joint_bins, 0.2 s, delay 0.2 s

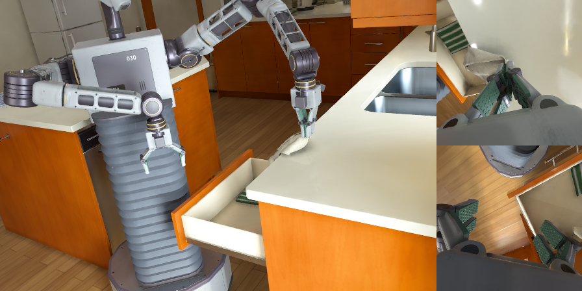R joints 99 12 -108 105 -86 72 -90, 423 82 910, 0 0 -100, 0 100 0, 112. L joints -30 127 3 88 127 -63 135, 544 561 988, -1 0 -100, 71 71 -1, 2. Torso joints 345. Camera 1808 94 1546, -91 12 -39, 19 97 -14

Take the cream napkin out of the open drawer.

128 128 128 128 128 128 128 255 101 131 142 98 138 124 113 5 128
